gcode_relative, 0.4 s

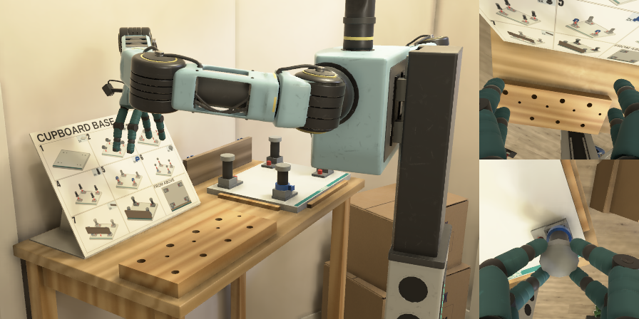R 241 -506 92, 0 0 -100, -50 -87 0, 22, tips 19 -19 130, 19 19 130, -19 19 130, -19 -19 131. L 513 123 207, 0 0 -100, 0 -100 0, 112, tips 19 66 131, 19 -66 131, -19 -66 131, -19 66 131. Base. Camera -196 1178 512, 39 -88 -27, -92 -40 0

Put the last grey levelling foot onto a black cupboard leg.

T1 G91 G1 X0.0 Y0.2 Z-0.3 A0.1 B-0.3 C-45.4 S7.5
T1 M100 (ring) 0.0 0.0 -1.0
